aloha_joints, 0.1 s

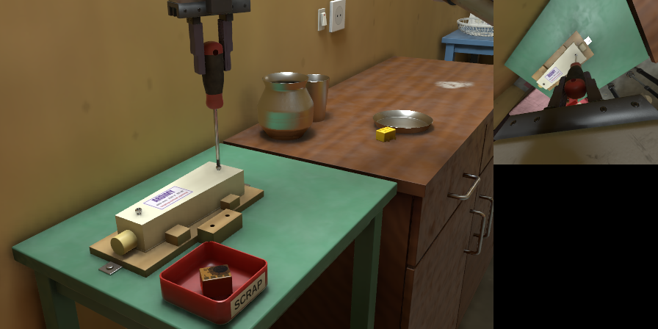R joints 30 110 -78 87 -70 102 -91, 745 152 1011, 0 0 -100, -47 -88 0, 31. Torso joints 536. Base. Camera 243 770 1179, 54 -75 -39, -82 -57 -3
[0.525, 1.922, -1.366, 1.519, -1.223, 1.782, -1.586, 0.28, 0.536, 0.000, 0.000, 0.000]

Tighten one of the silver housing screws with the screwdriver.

[0.524, 1.952, -1.403, 1.508, -1.195, 1.752, -1.053, 0.19, 0.533, 0.000, 0.000, 0.000]
